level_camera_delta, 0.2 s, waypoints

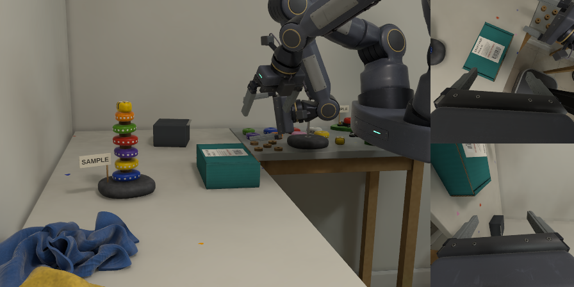R 106 278 1531, -98 17 6, -18 -98 -2, 110. L 130 209 1297, -25 84 49, 89 0 45, 110. Base. Camera 407, 0 22 97, 100 -1 0

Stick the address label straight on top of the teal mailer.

done
